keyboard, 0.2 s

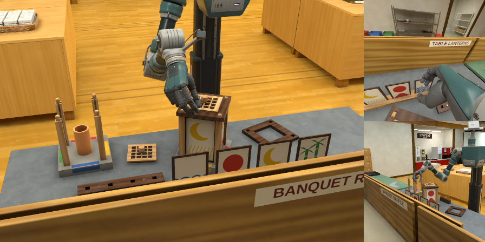R 38 529 963, 48 85 -22, -32 -7 -95, 28, tips 15 25 124, 24 68 125, 6 69 126, -10 40 66, -21 39 60. Base. Camera 800, 0 51 86, 100 0 0

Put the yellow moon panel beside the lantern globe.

> d46 r1 s12 q6 j1
